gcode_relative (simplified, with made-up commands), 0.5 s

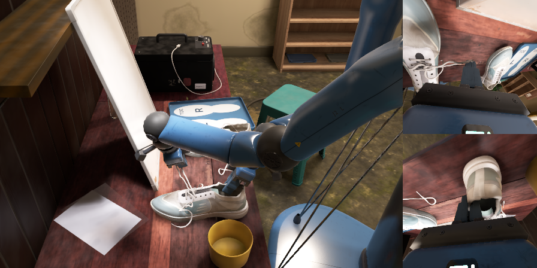R 395 14 57, 42 6 -91, -12 99 1, 8. L 547 -10 102, -13 -43 -89, 37 -86 36, 0. Base. Camera 293 772 825, 19 -78 -60, -97 -25 1

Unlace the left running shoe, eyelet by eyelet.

T1 G91 G1 X0.0 Y0.0 Z0.0 A0.0 B0.0 C0.0 S0.0
T2 G91 G1 X-0.2 Y0.2 Z0.6 A0.0 B0.0 C0.0 S19.0
